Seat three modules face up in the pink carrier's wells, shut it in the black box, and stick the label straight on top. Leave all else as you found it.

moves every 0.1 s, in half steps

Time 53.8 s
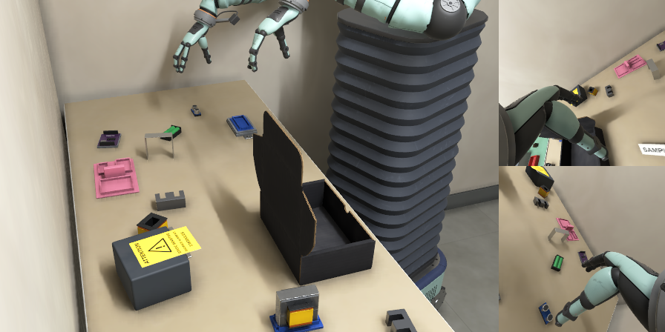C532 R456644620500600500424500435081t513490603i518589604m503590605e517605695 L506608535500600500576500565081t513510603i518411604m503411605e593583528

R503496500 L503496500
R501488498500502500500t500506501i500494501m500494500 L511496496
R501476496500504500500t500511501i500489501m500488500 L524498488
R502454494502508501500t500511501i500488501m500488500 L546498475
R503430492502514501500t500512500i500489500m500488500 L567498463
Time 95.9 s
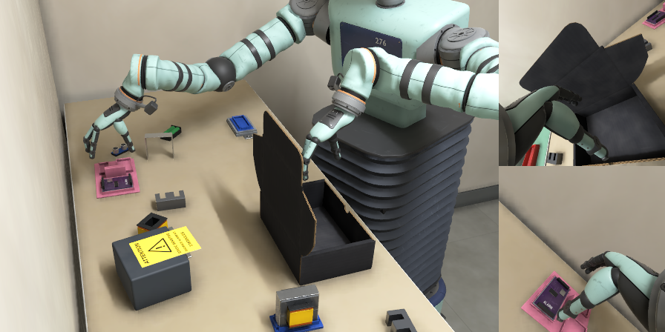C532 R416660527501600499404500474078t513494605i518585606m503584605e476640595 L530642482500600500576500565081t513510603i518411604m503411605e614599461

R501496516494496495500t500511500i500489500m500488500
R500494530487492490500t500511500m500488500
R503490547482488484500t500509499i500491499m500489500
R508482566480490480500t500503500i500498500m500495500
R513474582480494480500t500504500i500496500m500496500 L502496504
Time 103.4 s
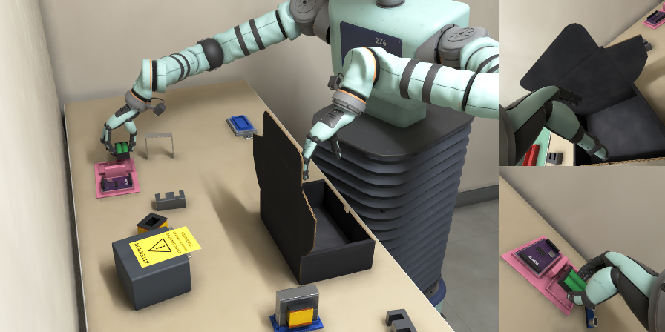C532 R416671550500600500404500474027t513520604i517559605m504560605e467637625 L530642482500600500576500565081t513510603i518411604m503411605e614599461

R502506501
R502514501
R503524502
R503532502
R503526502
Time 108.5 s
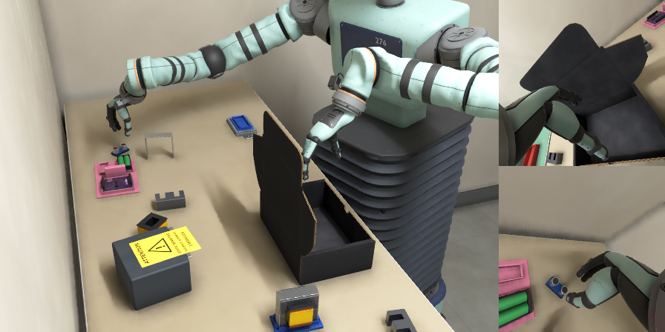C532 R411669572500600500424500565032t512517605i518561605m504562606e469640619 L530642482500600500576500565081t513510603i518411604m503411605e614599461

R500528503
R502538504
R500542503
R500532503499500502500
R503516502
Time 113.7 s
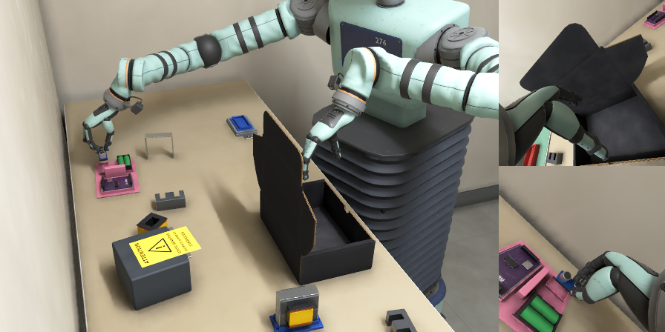C532 R403671549500600499404500474008t512528604i518548606m503548605e466633619 L530642482500600500576500565081t513510603i518411604m503411605e614599461

R502528501501506498500
R502532501500506500500
R504526501
R504516501t503514495
R503508502
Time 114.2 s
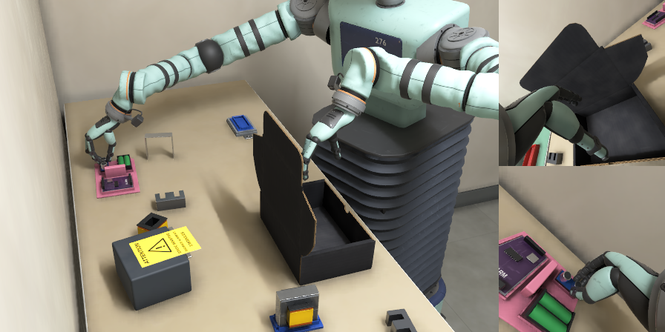C532 R403678549501600500403501477008t512528604i518548606m503548605e467636618 L530642482500600500576500565081t513510603i518411604m503411605e614599461

R503504502
hold
R502504501
hold
hold
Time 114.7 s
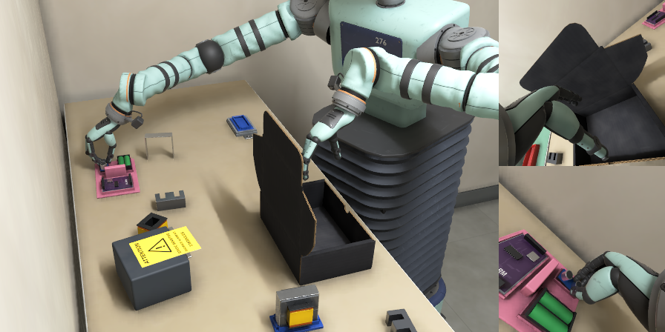C532 R403679549501600499403501477008t513528604i518548605m503549606e467636618 L530642482500600500576500565081t513510603i518411604m503411605e614599461

R503496502
hold
R503496502502498501500
R503496502504496501500
R503496500509498502500
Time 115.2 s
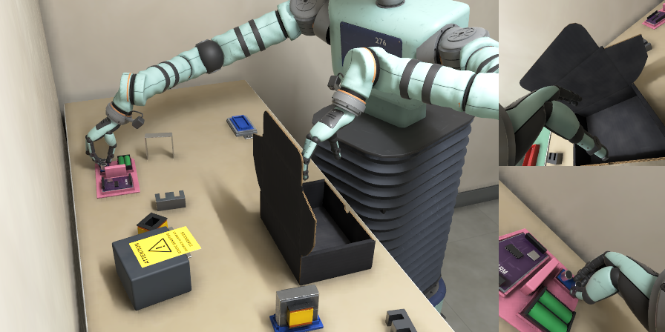C532 R403679550500600501403501476008t513528604i518548605m503549606e467636618 L530642482500600500576500565081t513510603i518411604m503411605e614599461

R502496497512500504500
R504498498512500504500
R504496498510500503500
R503496500
hold
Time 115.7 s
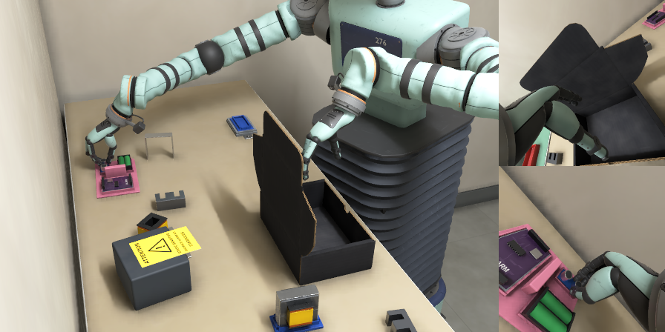C532 R403679549498599510403500476008t513528604i518548605m503549606e467635614 L530642482500600500576500565081t513510603i518411604m503411605e614599461

hold
hold
R502498501t501510497i499492497m501496498
Rt500503499i500497499m500499499
Rt500499500i500501500m500501500
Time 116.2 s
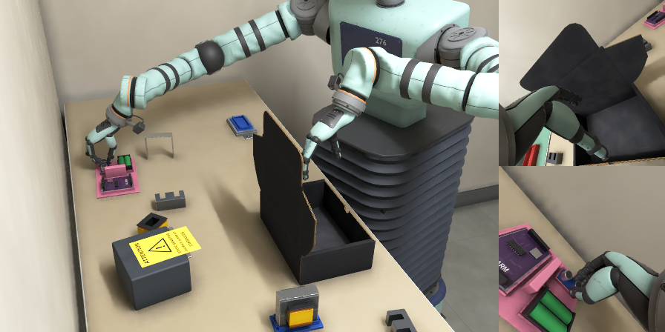C532 R403679549498599510403500476009t513527604i518549606m503549605e467635614 L530642482500600500576500565081t513510603i518411604m503411605e614599461

Rt500499500i500502500m500501500
Rt500499500i500502500m500502500
Rt500498500i500503500m500503500
Rt500495500i500508500m500508500
Rt500493500i499510500m500508500
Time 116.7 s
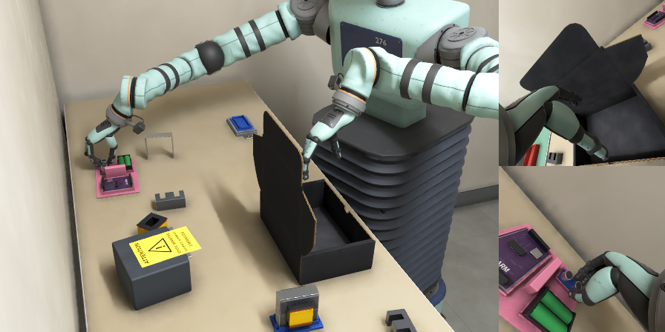C532 R403679549498599510403500476018t512523604i518554606m503555606e467635614 L530642482500600500576500565081t513510603i518411604m503411605e614599461

Rt500496500m500506500
Ri499503500m500502500
hold
Ri500499500
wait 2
Ri500499500
R503488502
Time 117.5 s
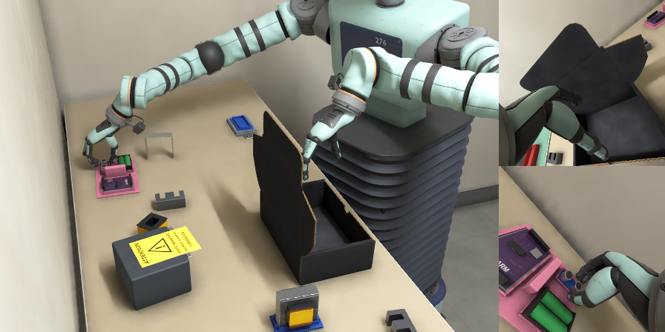C532 R403679549498599510403501476026t512520604i517558605m503558606e467635614 L530642482500600500576500565081t513510603i518411604m503411605e614599461

R503478502
R503466500499494502500
R504460498500488503500
R508464496502480504500
R509474494502472504500
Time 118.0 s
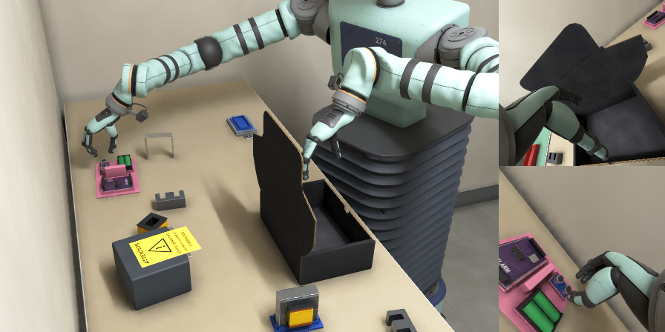C532 R404671548494599510407498465025t512520604i517558605m503558606e466633617 L530642482500600500576500565081t513510603i518411604m503411605e614599461

R509484494502468504500
R510492493504466505500
R510494493504464505500
R510494493502462504500e495492514
R510492493502464504500
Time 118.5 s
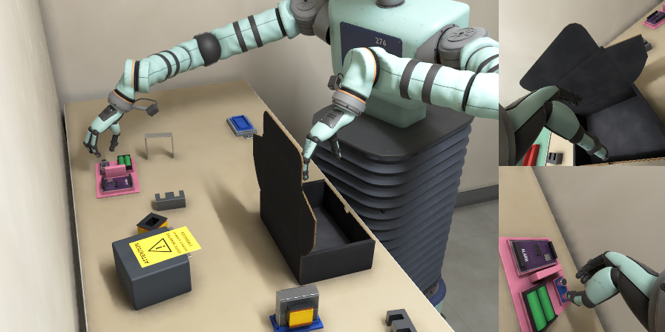C532 R406670546486599510424496435025t512520604i517558605m503558606e465632622 L530642482500600500576500565081t513510603i518411604m503411605e614599461

R510492493502464507500
R510492493502464507500
R510492493504464505500
R510494493502464504500
R510494493502464504500
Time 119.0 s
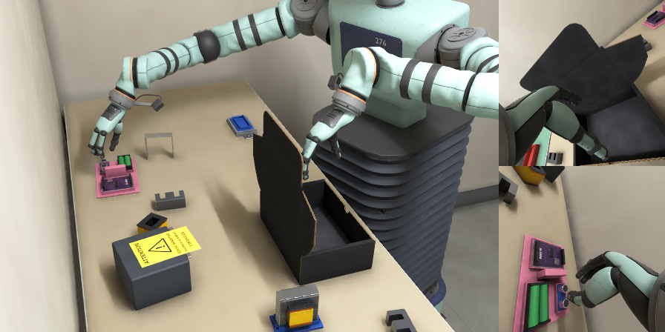C532 R408669543478597507450495413025t512520604i517558605m503558606e465631625 L530642482500600500576500565081t513510603i518411604m503411605e614599461

R510494493504464505500
R510492493504462505500
R509492494502462504500
R509494494501464506500
R512494494502464507500
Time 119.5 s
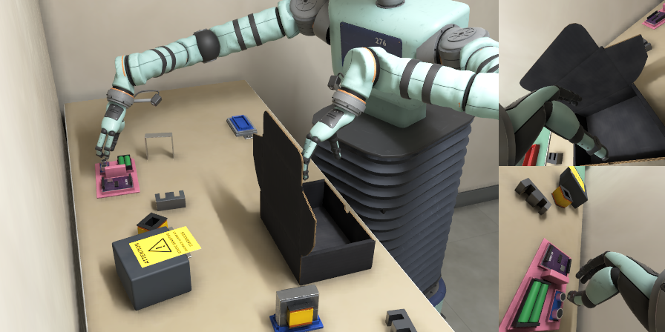C532 R410668541472596500483495401025t512520604i517558605m503558606e465631625 L530642482500600500576500565081t513510603i518411604m503411605e614599461

R512494494504464505500
R510492493504464505500
R510492493504464505500
R509494494504466505500
R508494496501470506500
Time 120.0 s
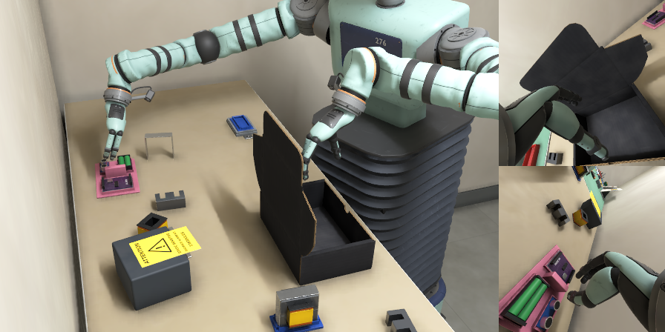C532 R412667539468594493517499401025t512520604i517558605m503558606e465631622 L530642482500600500576500565081t513510603i518411604m503411605e614599461

R506494495502476504500
R507496498502484501500
R504496501
hold
hold
hold
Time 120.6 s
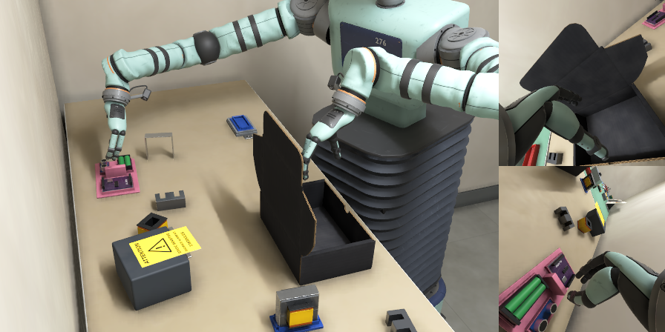C532 R413667538468594491526499404025t512520604i517558605m503558606e465631620 L530642482500600500576500565081t513510603i518411604m503411605e614599461

R502510501500500503500
R499526502
R500540503
R502544501
R502532501
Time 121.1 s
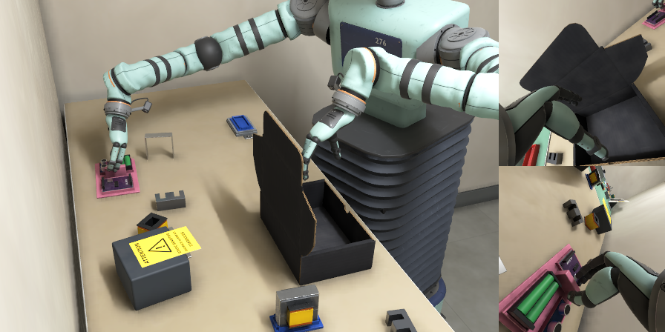C532 R412676538467594491526500404025t512520604i517558605m503558606e466634619 L530642482500600500576500565081t513510603i518411604m503411605e614599461

R502516501
R503504502
hold
hold
Rt500502500i500497500m500496500
Rt500505500i500494500m500494500
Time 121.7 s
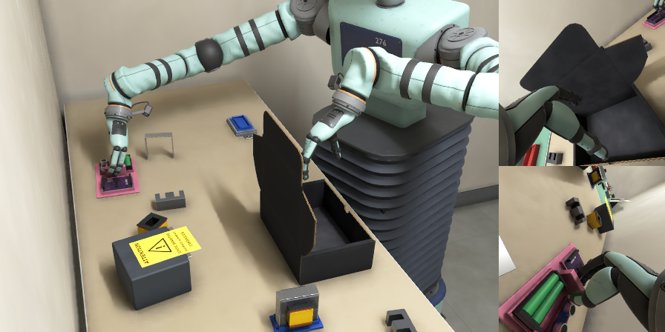C532 R412678538467594491526500404025t512520604i517558605m503558606e467635619 L530642482500600500576500565081t513510603i518411604m503411605e614599461

hold
Rt500504500i500494500m500494500
Rt500504500i500494500m500494500
Rt500504500i500494500m500494500
Rt500504500i500493499
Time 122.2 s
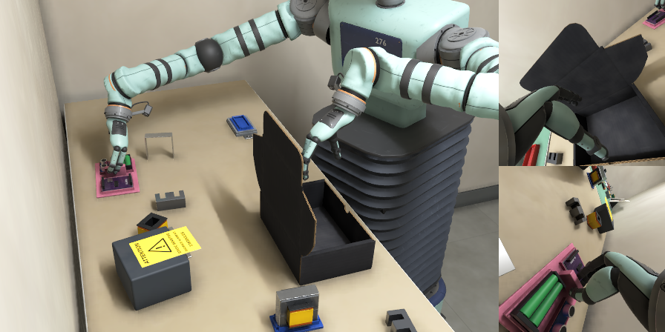C532 R412678538467594491526500404010t513526604i517549606m503549606e467635619 L530642482500600500576500565081t513510603i518411604m503411605e614599461

Rt500501500i500498499m500498499
Rt501506498i500494498m501496498
Rt501513495i500491496m501495497
Rt502518493i499488495m501493496
Rm500493497
Ri499488495
hold
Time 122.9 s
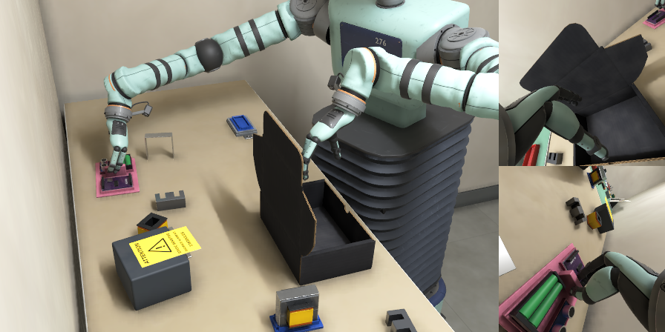C532 R412678538467594491526500404007t513528604i518547605m503548605e467636619 L530642482500600500576500565081t513510603i518411604m503411605e614599461

hold
R503492500 L499496514500504500500
R504484501 L494496531500508500500
R503476502 L488496556500516500500
R503472502 L485496576500522500500
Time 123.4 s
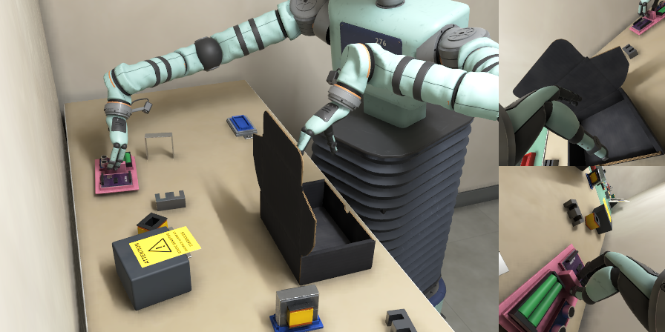C532 R412675538467594491526500404007t513528604i518547605m503547605e466635619 L528642491501600500581500558081t513510603i518411604m503411605e610599461

R503470502 L485496584502524501500
R503474502 L487498580502524501500
R503484500 L491498563500518500500
R503492500 L496498542500512500500
L500498520502506501500
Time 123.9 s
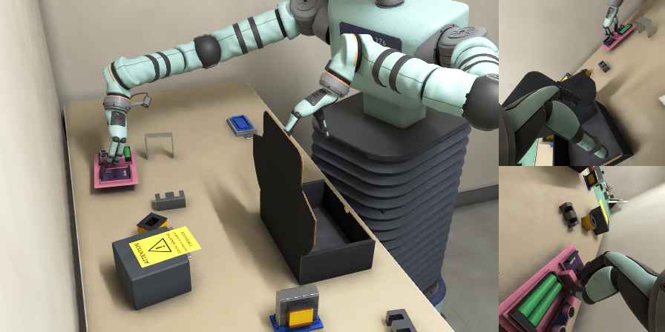C532 R412671538467594491526500404007t513528604i518547605m503547605e466633620 L525642507500600500590500544081t513510603i518411604m503411605e598599463

hold
hold
hold
hold
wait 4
R504488501 L504492501
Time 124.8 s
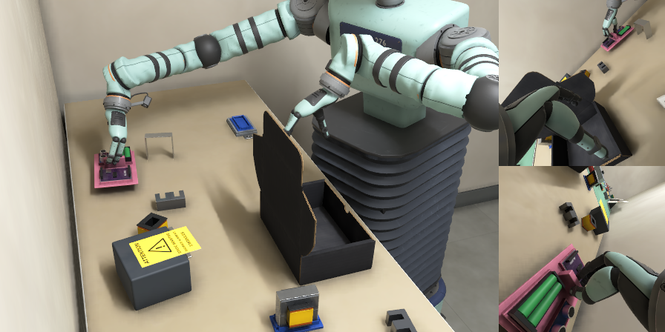C532 R413671538467594491526500404007t513528604i518547605m503547605e466633620 L525642507500600500590500544081t513510603i518411604m503411605e598600463

R504472501e507482488 L504478501e506472505
R503454502e514464481 L503460502499500502500e512446511
R505442504e520452477 L505446504e513438512
R506440502e518452476 L505442504e513440512
R504450501e515454476 L504452501e510450510
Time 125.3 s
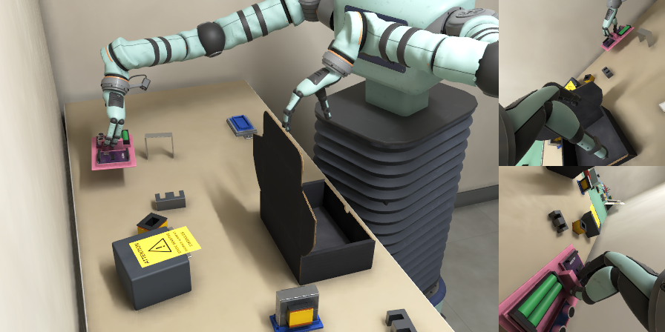C532 R413658538467594490526500404007t513528604i518547605m503547605e468624617 L526629508499600500590501544081t513510603i518411604m503411605e600586465

R503462500e517458478 L501462498e508460509
R501464498e517458478 L498464499e506462509
R502464501e516456479 L500464500e506462509
R503462502e517456478 L503464500e507462508
R504468501e519456472 L503468502e507464508
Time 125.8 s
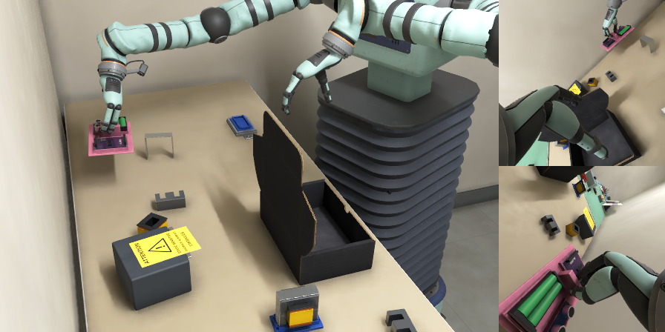C532 R412649538467594491526500404007t513528604i518547605m503547605e473612613 L525620507500600500590500544081t513510603i518411604m503411605e603574468

Re519466472 Le502476507
L501496498501500498500
L501500498
hold
R502492501
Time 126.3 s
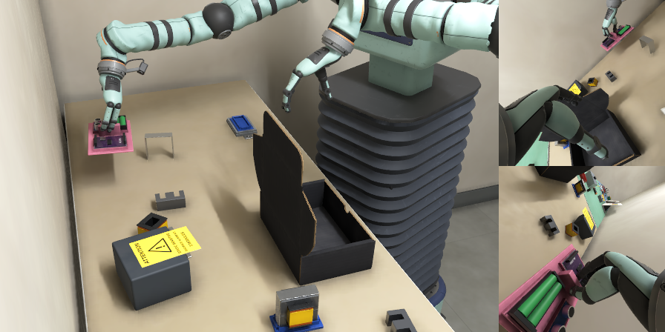C532 R412649538467594491526500404007t513528604i518547605m503547605e475609609 L525620507501600501590499544081t513510603i518411604m503411605e603571468

hold
B500503498
B501511492
B501522485
B502533478
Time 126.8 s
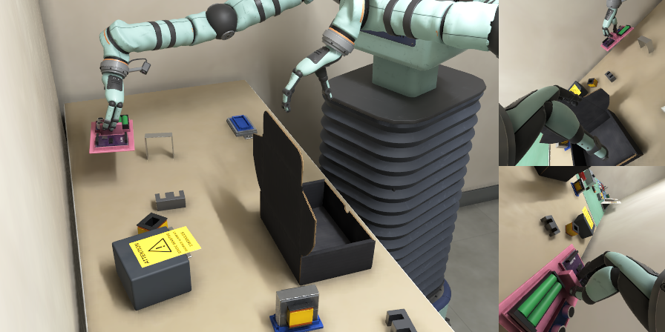C532 R414650539467594492523499403007t513528604i518547605m503547605e478609609 L525619505501600500591499541081t513510603i518411604m503411605e603571464

B503543471
B504552465
B505558461
B505562458
B505564456
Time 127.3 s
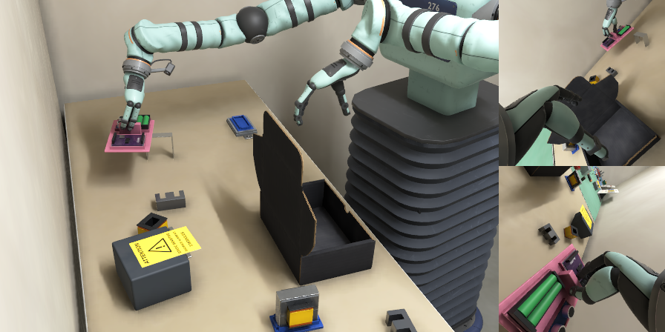C532 R426649539466594497509500400007t513528604i518547605m503547605e497609600 L531619489500600500596499527081t513510603i518411604m503411605e602571440

B506566456
B506565456
B505561458
B505556462
B504549467
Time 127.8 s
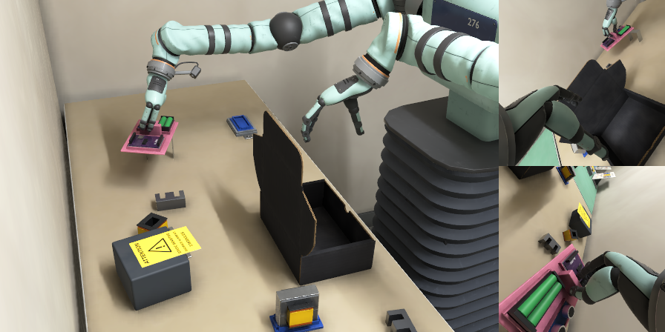C532 R437649537465594502493500400007t513528604i518547605m503547605e518609586 L534619471500600501599500512081t513510603i518411604m503411605e595571412

B503541472
B502531479
B501520486
B501509494
hold
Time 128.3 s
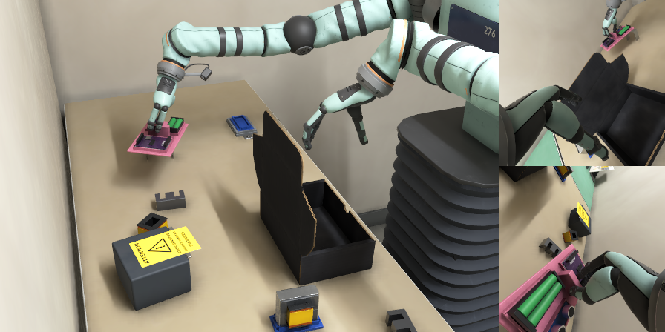C532 R441649536466594504488500401007t513528604i518547605m503547605e526609580 L534619465500600501600500506081t513510603i518411604m503411605e591570400

hold
hold
hold
hold
hold
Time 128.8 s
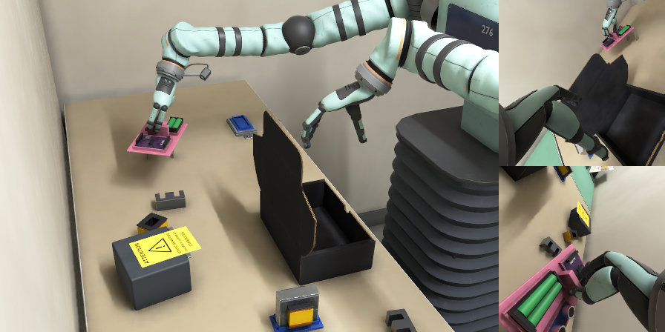C532 R441649537466594504488500401007t513528604i518547605m503547605e526609580 L534619466500600500600500506081t513510603i518411604m503411605e591570400

hold
hold
R514484505
R524468508500498500500
R542450514500494500500
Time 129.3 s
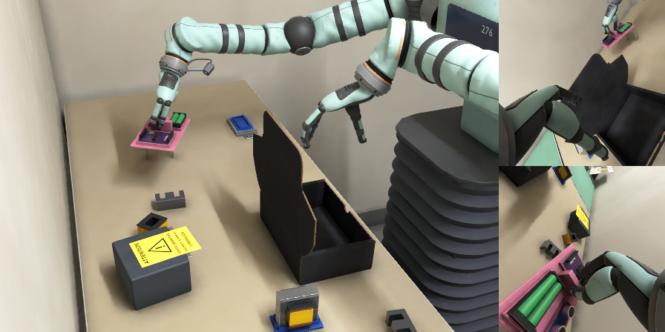C532 R444645538466594504489500401007t513528604i518547605m503547605e527610583 L534619466501600500600499506081t513510603i518411604m503411605e591570400

R558434516500492500500
R573430512500492500500
R584430505498492499500
R592440497500490497500
R597450487500488497500
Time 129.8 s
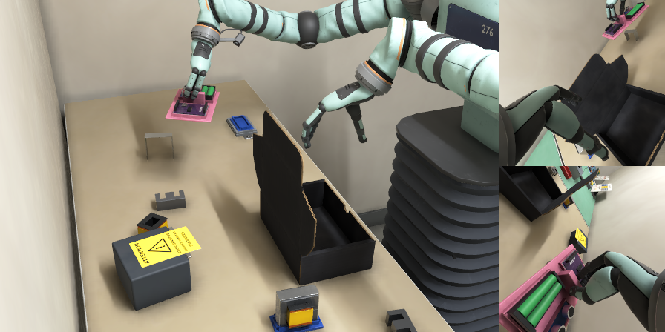C532 R465628539465594501497500400007t513528604i518547605m503547605e533612601 L534619466500600500600500506081t513510603i518411604m503411605e591571400

R601460478500488497500
R602468471500490497500
R602476467501490498500
R602482464500488497500
R603486459498488499500
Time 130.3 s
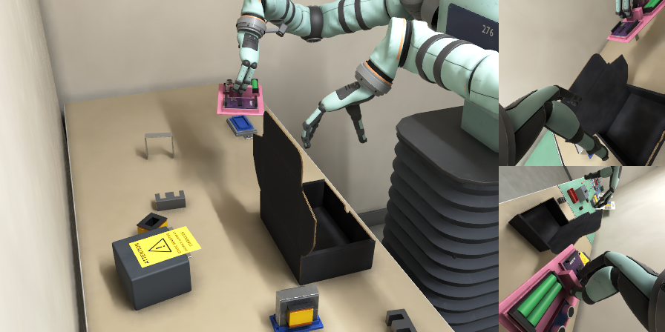C532 R492622531465594498507500400007t513528604i518547605m503547605e537612611 L534619466500600500600499506081t513510603i518411604m503411605e591571400

R601488455498488499500e501506498
R599492451500486497500e495508486
R595498446500486497500
R585506439500486497500
R576516432500484500500
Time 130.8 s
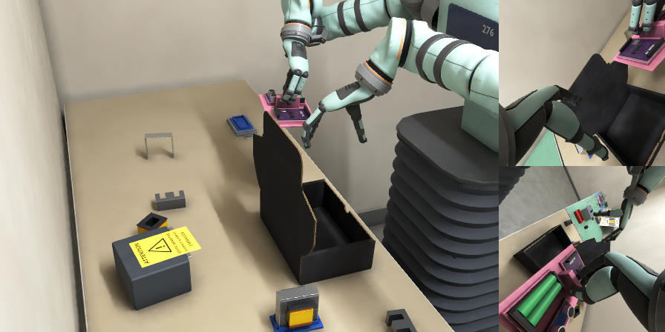C532 R517623516466594494519500402007t513528604i518547605m503547605e536613607 L534619466500600500600500506081t513510603i518411604m503411605e591571400

R559532424500486500500t500517493e489536434
R540544420498488499500e496548425
R527554418498490499500e503552425
R518562419500492500500e512552427
R514568421500494500500
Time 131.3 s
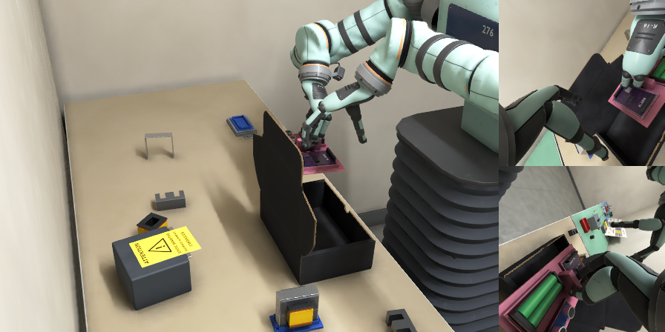C532 R525638494467594491528500404007t513528604i518547605m503547605e535625588 L534619466500600500600500506081t513510603i518411604m503411605e591571400

R510568423500494500500
R508566429
R508560436497496500500
R506544452
R504526471
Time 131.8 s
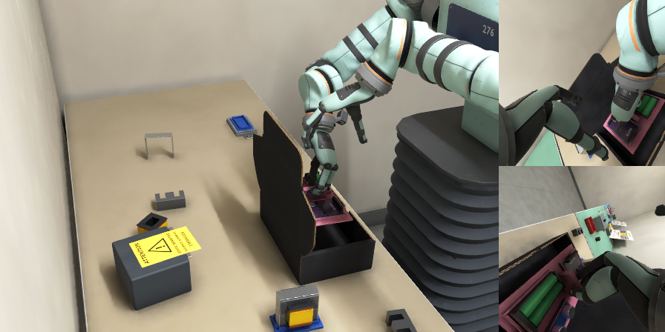C532 R527654477468594489532500405007t513528604i518547605m503547605e541634573 L534619466500600500600500506081t513510603i518411604m503411605e591570400

R502510487
R501502498
hold
hold
hold
